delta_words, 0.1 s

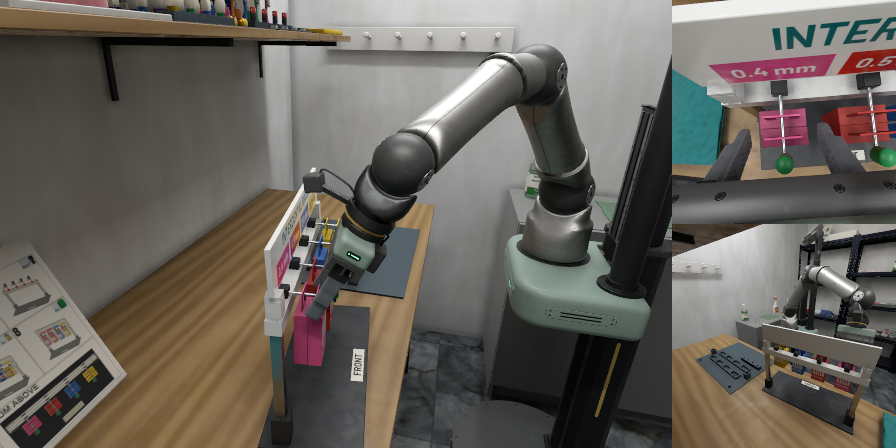R -20 334 541, -47 88 5, 10 0 100, 68. Base. Camera 573, 0 38 92, 100 -1 0

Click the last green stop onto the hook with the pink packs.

R left 12 down 21 away 2 tipaway 0
